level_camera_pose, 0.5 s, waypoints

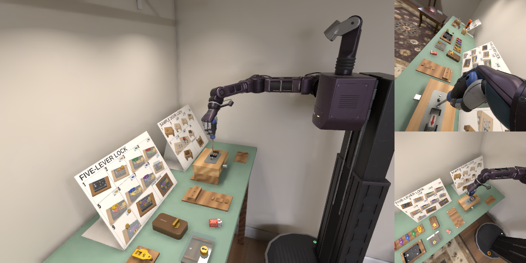R 68 412 1028, 9 99 -6, -62 1 -79, 20, tips 12 20 104, 20 53 105, 6 52 105, -8 36 47, -18 35 43. Base. Camera 652, -1 37 93, 100 2 0
R517603507509599494438501421020t500500500i500500500m500500500r500500500l500500500 B500500500

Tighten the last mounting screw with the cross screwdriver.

R517605507505600493432499427005t501517496i498489496m499492496r500499500l501499501
